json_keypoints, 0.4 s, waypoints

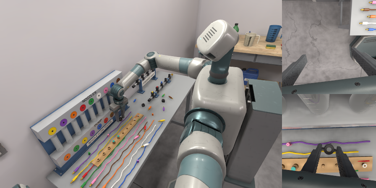R 632 -99 63, 13 -5 -99, -31 -95 0, 41. L 397 603 260, 0 0 -100, 0 -100 0, 128. Base. Camera 75 613 876, 38 -73 -57, -91 -40 -9
{"right": {"points": [616.3, -93.1, 182.0, 641.9, -70.0, 63.1, 622.9, -127.7, 63.3]}, "left": {"points": [397.2, 603.3, 380.4, 397.1, 529.0, 260.6, 396.9, 677.0, 260.2]}, "base": [0.0, 0.0, 0.000]}

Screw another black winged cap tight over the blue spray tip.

{"right": {"points": [588.0, -206.9, 201.9, 611.6, -188.6, 82.9, 595.3, -236.7, 83.1]}, "left": {"points": [397.3, 602.6, 380.5, 397.2, 528.4, 260.6, 397.0, 676.4, 260.4]}, "base": [-0.4, -0.4, 0.000]}
